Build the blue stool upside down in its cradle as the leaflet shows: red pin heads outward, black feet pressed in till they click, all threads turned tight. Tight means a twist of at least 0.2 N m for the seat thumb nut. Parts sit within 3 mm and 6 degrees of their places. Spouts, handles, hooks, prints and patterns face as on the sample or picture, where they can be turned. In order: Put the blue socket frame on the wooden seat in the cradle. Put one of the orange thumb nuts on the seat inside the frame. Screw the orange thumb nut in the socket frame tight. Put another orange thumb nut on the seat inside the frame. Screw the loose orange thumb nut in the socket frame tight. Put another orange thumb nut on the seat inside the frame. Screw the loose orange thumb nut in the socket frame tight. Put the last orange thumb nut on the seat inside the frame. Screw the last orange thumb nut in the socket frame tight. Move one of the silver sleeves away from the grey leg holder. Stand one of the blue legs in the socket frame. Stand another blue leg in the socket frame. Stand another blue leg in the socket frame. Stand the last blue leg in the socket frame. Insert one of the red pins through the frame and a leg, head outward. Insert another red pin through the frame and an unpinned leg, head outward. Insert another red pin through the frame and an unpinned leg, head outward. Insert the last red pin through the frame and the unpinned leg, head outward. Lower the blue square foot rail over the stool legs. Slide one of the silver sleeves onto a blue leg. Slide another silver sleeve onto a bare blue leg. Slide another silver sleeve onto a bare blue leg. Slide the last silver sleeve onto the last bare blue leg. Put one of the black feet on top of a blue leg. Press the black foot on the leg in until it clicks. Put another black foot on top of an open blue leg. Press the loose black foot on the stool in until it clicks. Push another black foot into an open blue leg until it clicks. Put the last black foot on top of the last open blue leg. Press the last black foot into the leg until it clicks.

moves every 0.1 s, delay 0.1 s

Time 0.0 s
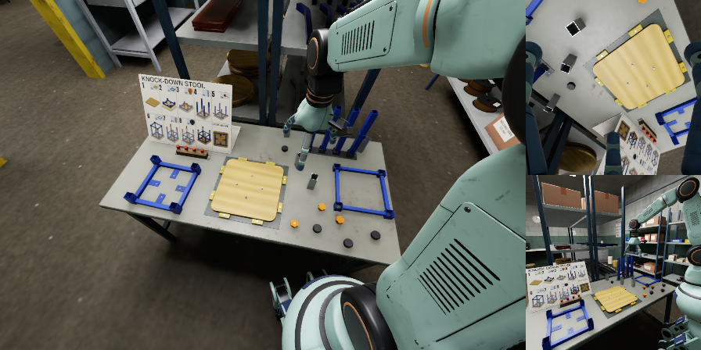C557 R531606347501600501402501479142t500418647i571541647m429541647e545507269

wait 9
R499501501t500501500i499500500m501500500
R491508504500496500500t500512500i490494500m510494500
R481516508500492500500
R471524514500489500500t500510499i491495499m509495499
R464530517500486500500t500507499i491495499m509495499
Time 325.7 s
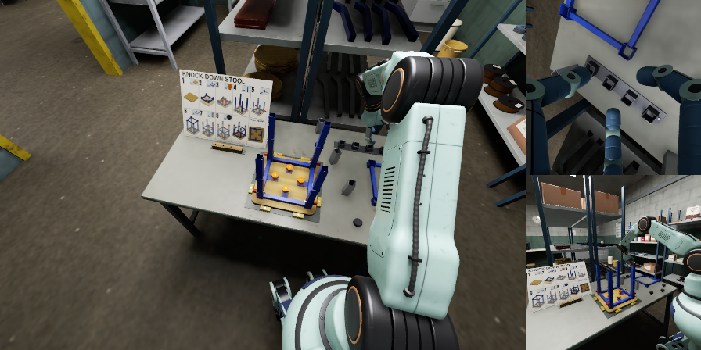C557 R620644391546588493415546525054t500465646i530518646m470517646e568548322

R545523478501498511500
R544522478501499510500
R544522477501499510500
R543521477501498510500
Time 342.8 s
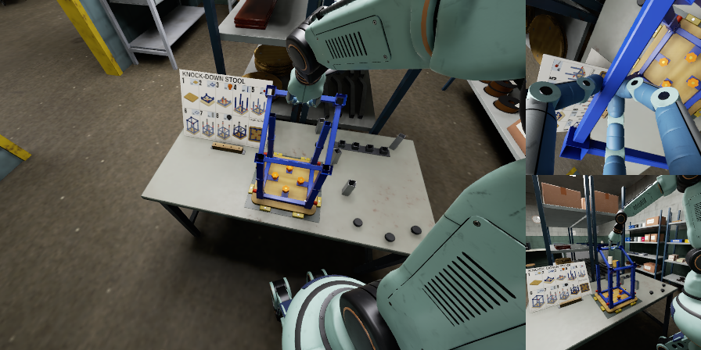C557 R531592381513585551480552417006t500481645i506505644m496506640e543509273

R503518514487499503500
R502514509491499502500
R501507504496500501500
R500502501499500501500
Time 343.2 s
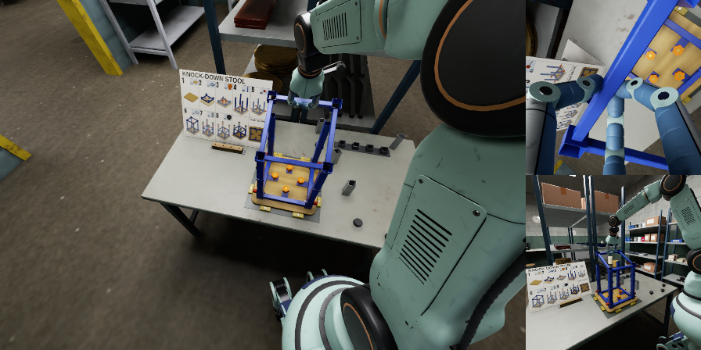C557 R532600386509593535479536409006t500481645i506504644m496505640e541513284

R500499499
hold
hold
hold
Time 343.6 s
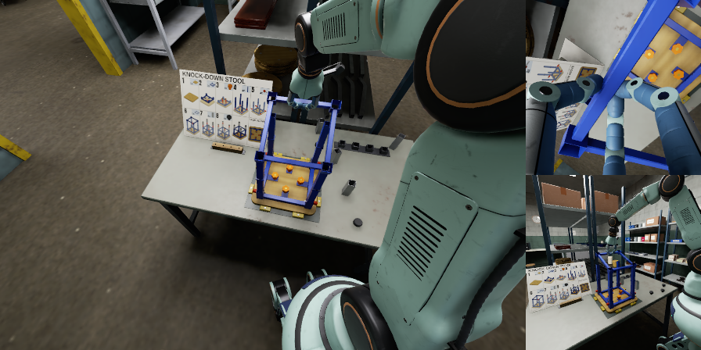C557 R532600386508593535479536409006t500481645i506504644m496505640e542513284

R501507504495499501500
R502514507490498502500
R502521509487498503500
R502523509486498503500
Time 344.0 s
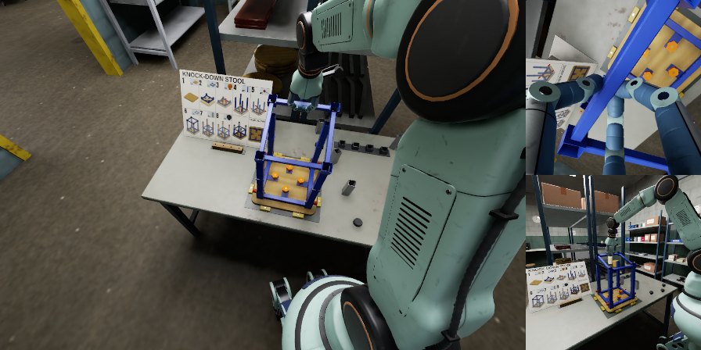C557 R532606388505597524479524405006t500481645i506504644m496505640e541518292

R502524507487499503500
R502523505489499503500
R501518503493499502500
R501514501496500501500
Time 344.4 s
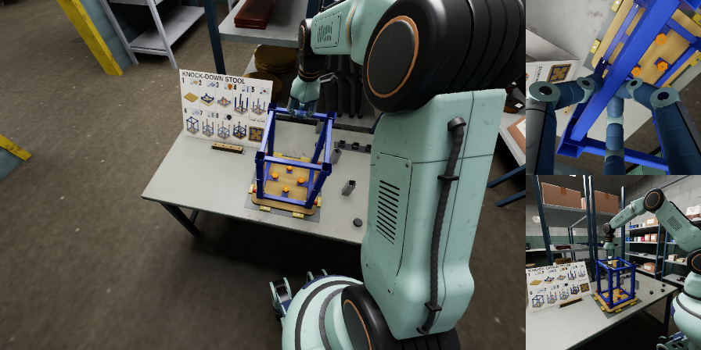C557 R533616390502600508480508402006t500480645i505504644m495505640e541526303

R500511500t500533480i470481468m524484477
R500509500
R500505500
hold
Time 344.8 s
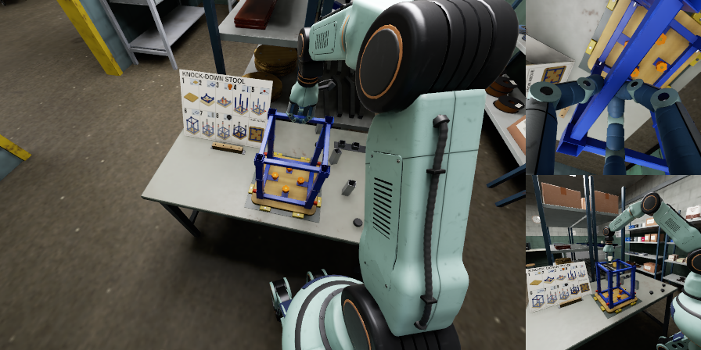C557 R533620390501600507479507402006t500482645i505506644m495506641e541527305

hold
hold
hold
R500509500498500500500
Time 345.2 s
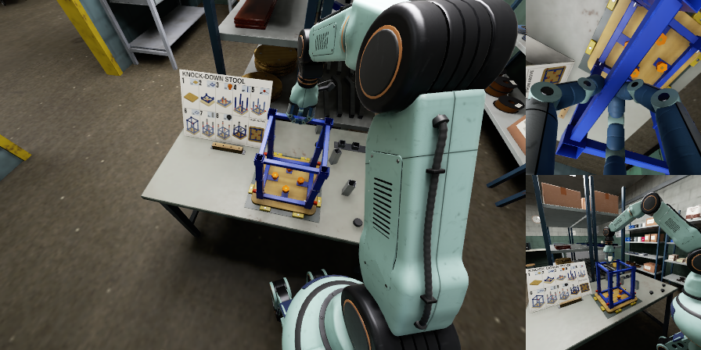C557 R533620390501600507479507402007t500482645i505506644m495507641e541527306

R500521500497500501500
R500531501495500501500
R500534501494500501500
R500534501494500501500
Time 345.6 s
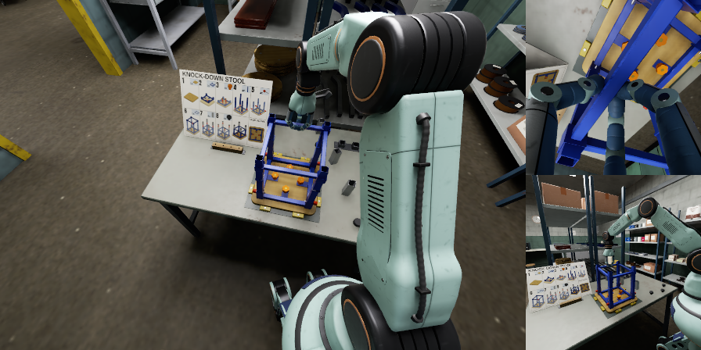C557 R533632391500600500479500402007t500482645i505506644m495507641e541534312

R500529500495500501500
R500522499498500501500
R500516499
R500513499501500500500
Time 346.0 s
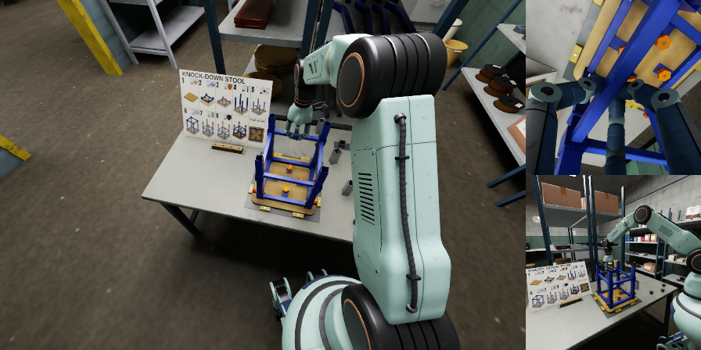C557 R533643391499600497479497402007t500482645i505506644m495507641e541539317

R500512499502500500500
hold
R500501500
hold
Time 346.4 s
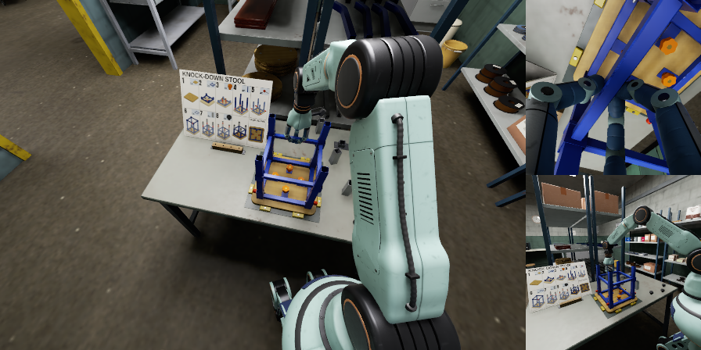C557 R533646391499600499478498402007t500482645i505506644m495507641e540540317

hold
R500500499500500499500t500525486i476484478m519486483
Rt500509496i491494494m507495495
R500500500500500500500t500499500i501500500m499500500
Rt500497500i503501500m498501500
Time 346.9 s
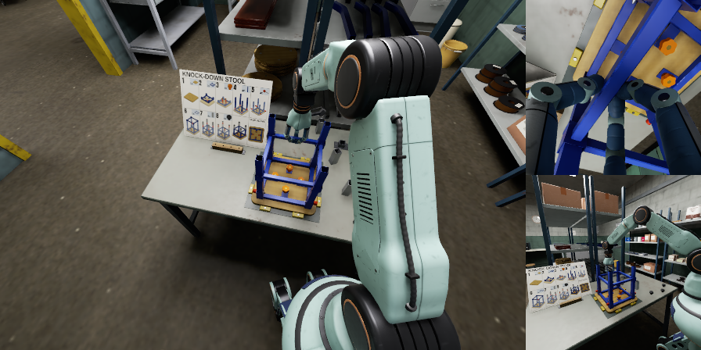C557 R533646391500600499478499402008t500481646i505506644m495507641e540540317

Rt500496500i504502500m496502501
Rt500483500i520510501m482509504
Rt500480500i521510502m480509505
Rt500488500m482507504
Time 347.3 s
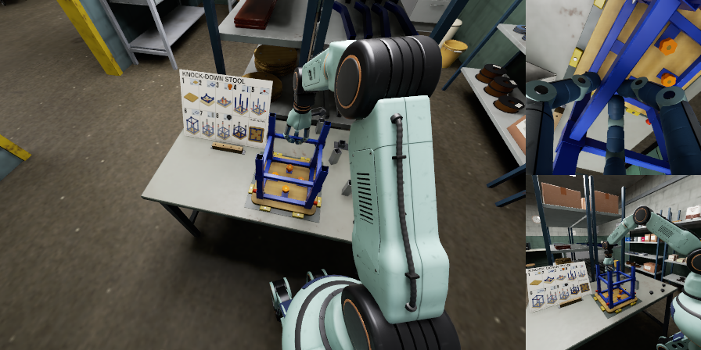C557 R533646391500600499478499402031t500469646i516512645m485512644e540540317

Rt500500501i509504501
Rt500505500i504501500m494502501
hold
Ri502500500
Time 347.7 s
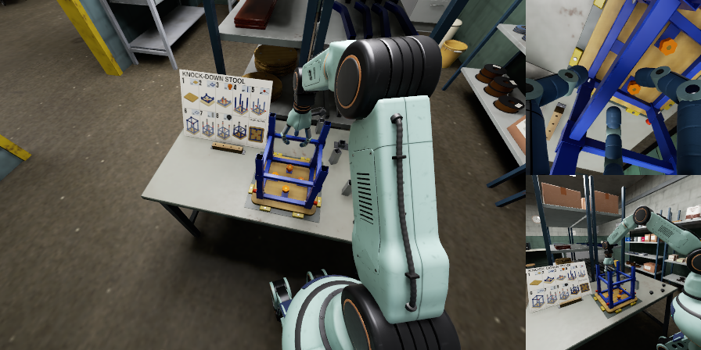C557 R533646391500600499478499402052t500464647i529517647m471517646e540540317

R500498500
R500488500
R500476501500501500500
R503465508500506500500
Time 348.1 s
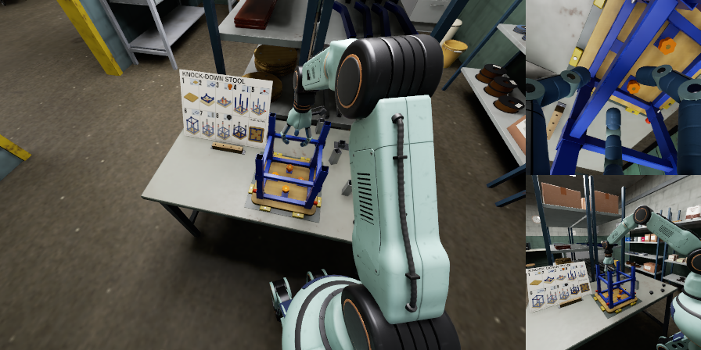C557 R533642391500600499478499402053t500465646i530517647m470517647e541538315

R507461517500512500500
R514468529500516500500
R521478539500518500500
R528490543500518499500
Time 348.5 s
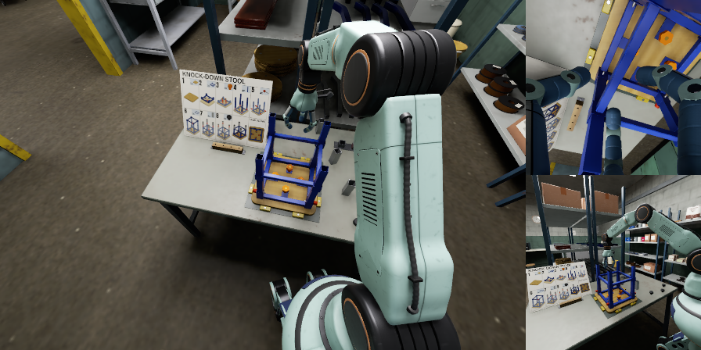C557 R537628400500600499460499408053t500465646i530517647m470517647e543542319

R534500540500518499500
R540511530500518500500
R545519519500519500500
R546525506501519499500
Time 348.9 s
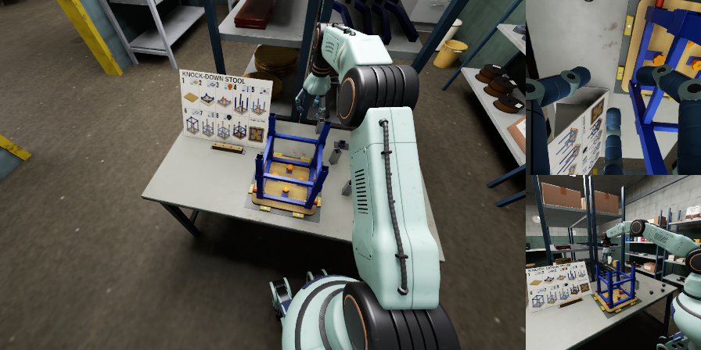C557 R553629414500600498437499422053t500465646i530517647m470517647e551559330

R544529494501518499500
R540530485501518500500
R537532481500518500500
R534534479500518499500
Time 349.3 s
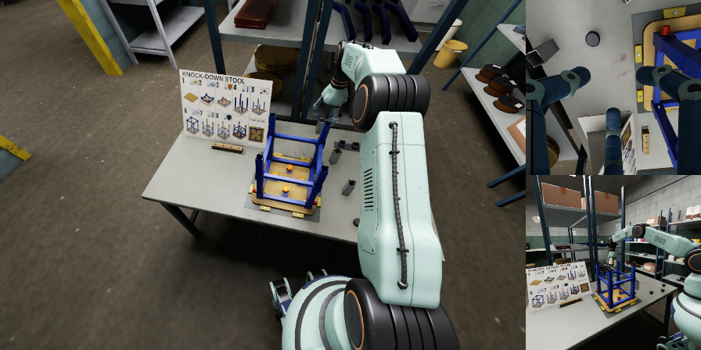C557 R571641411500600499418499443053t500465646i530517647m470517647e560557328

R531536479500518499500
R527537479500517499500
R523537481500516499500
R516531487500512500500
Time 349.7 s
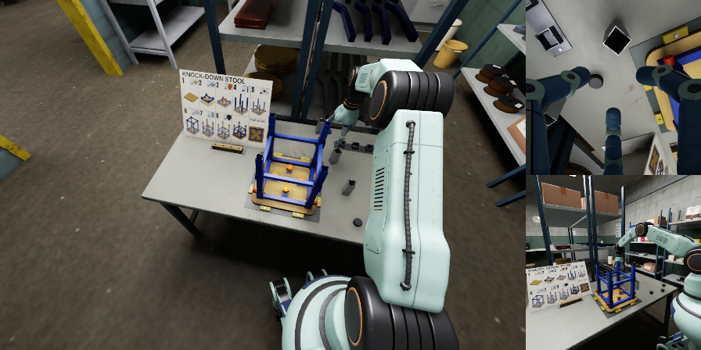C557 R584657402500600499406500466053t500465646i530517647m470517647e565557327

R510522492500509500500
R504511496
hold
R500500500
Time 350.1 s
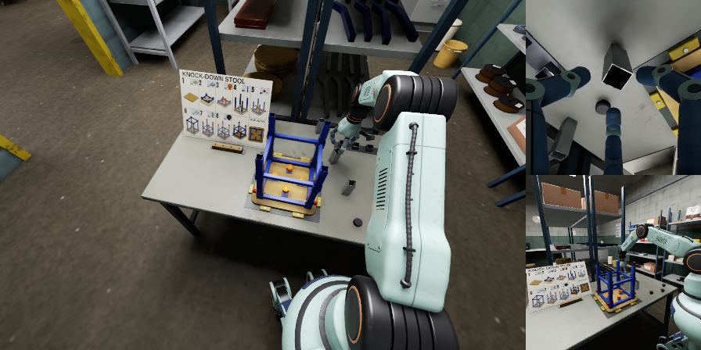C557 R588665399500600499403500476053t500465646i530517647m470517647e567559327

hold
R500502500i499500500m501499500
R499512500500498500500t500504499i494497498m506496498
R499524499501497500500t500500501i499500500m501500500
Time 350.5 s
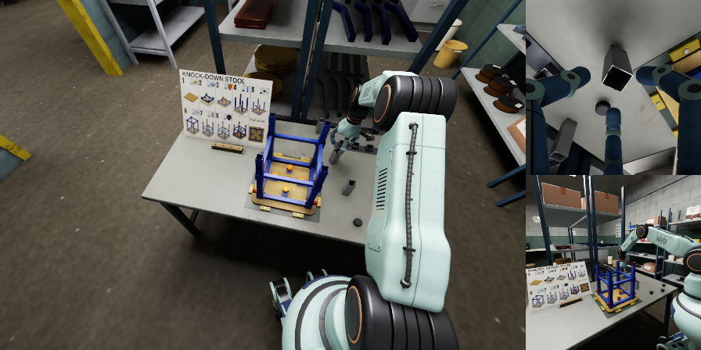C557 R588667399500600499403500475051t500466646i529517646m471516646e567560328

R499534499t500505499i493496498m507496498
R500540499500499500500t500500501i501501501m498501501
R500535500
R500525500i503502501
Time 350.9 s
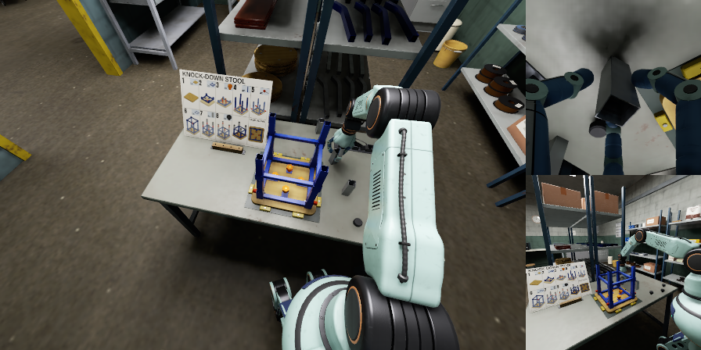C557 R587683399500600500404500473047t500468647i527516646m473515646e568569331

R500513500t500499500
R500504500
hold
hold
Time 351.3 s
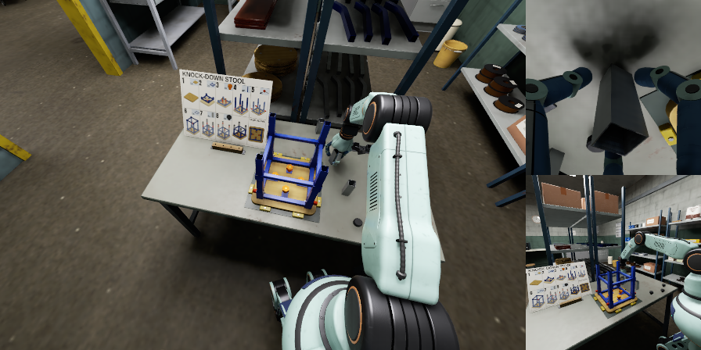C557 R587686399500600500404500473050t500467647i528517646m472516647e568571332

Rt500506500i495497500m505497500
Rt500512500i490494500m510494500
Rt500512500i490494500m511494500
Rt500512500i490494500m511494500
Rt500501499i498499499m503499499
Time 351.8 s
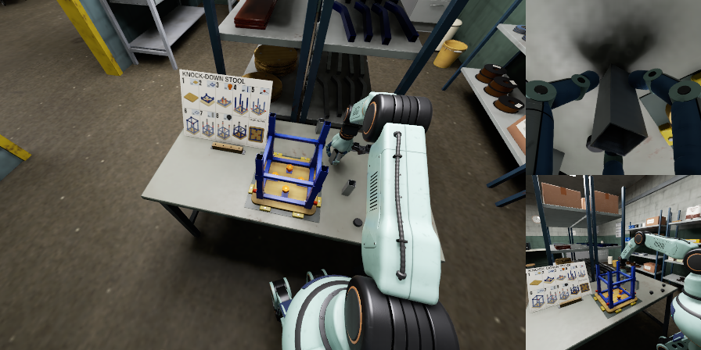C557 R587686399500600500404500473030t500478647i521512647m479511647e568571332

Rt500503498i493497496m507497496
Rt500507495i487494492m513494492
Rt500509495i485493492m514493492
R500498500i486494494
